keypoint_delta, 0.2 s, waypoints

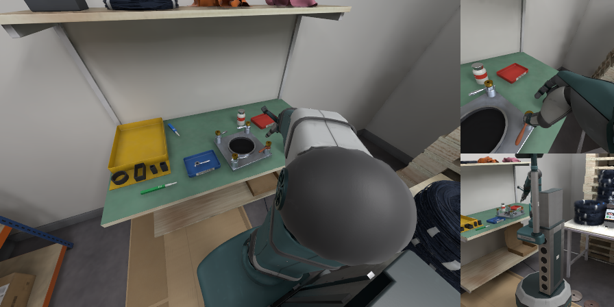R 189 432 552, -33 87 37, 75 0 66, 26, tips 15 19 124, 15 75 125, 6 44 75. Base. Head -26 46. Camera 593, 0 72 70, 100 0 0

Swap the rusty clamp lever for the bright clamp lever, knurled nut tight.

R502527494497500497504500502t500500500i500500500m501500500 B500500500
